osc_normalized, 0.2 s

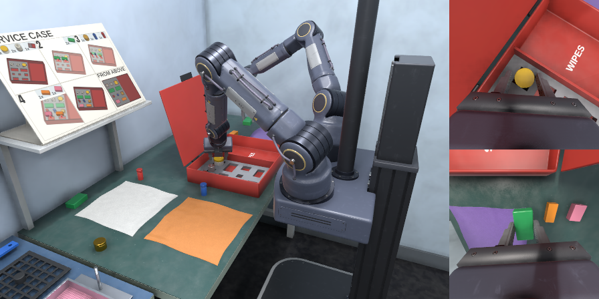R 472 -404 110, 0 0 -100, 100 9 0, 39. L 478 -85 48, 27 -50 -82, -88 -48 0, 52. Base. Camera -101 1014 657, 41 -81 -42, -90 -44 -3

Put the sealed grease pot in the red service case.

[-0.027, 0.136, 0.003, 0.004, 0.003, -0.014, 0.34, 0.000, 0.063, 0.202, 0.003, 0.003, 0.000, -0.01, 0.000, 0.000, 0.000]
